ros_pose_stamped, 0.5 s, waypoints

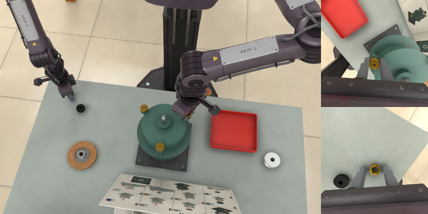R 301 -428 13, 0 0 -100, -86 -51 0, 40. L 414 81 229, 0 0 -100, 82 -58 0, 24. Base. Camera 842 74 1178, -42 -8 -90, -16 99 -2
right_pose: {position: {x: 0.3007, y: -0.4284, z: 0.0129}, orientation: {x: -0.869, y: 0.495, z: -0.001, w: 0.000}}
right_gripper: {position: 0.0397}
left_pose: {position: {x: 0.4138, y: 0.0811, z: 0.2292}, orientation: {x: -0.888, y: -0.459, z: -0.002, w: 0.001}}
left_gripper: {position: 0.0241}
base: {forward: 0.0000, left: 0.0000, turn_left: 0.000}

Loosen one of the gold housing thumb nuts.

right_pose: {position: {x: 0.3002, y: -0.4287, z: 0.0126}, orientation: {x: -0.869, y: 0.495, z: -0.001, w: 0.000}}
left_pose: {position: {x: 0.4120, y: 0.0781, z: 0.2287}, orientation: {x: -0.514, y: -0.858, z: -0.002, w: -0.001}}
left_gripper: {position: 0.0125}
base: {forward: -0.0001, left: -0.0002, turn_left: 0.000}
